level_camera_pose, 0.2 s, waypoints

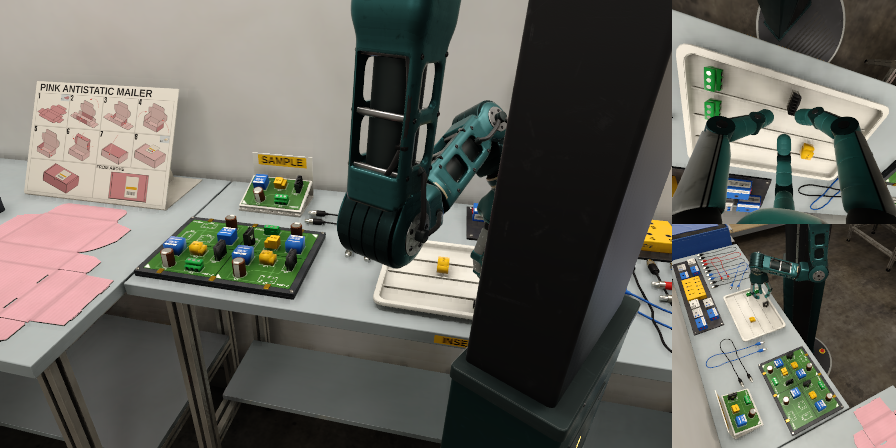R 266 450 649, -5 100 0, -89 -4 46, 30, tips 0 -23 152, 21 12 153, -20 12 153. Base. Camera 534, 0 49 87, 100 1 0
R567612412495600500411496546030t500500500i500500500m500500500 B500500500

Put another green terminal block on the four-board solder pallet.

R576612409494599489403496523030t500501500
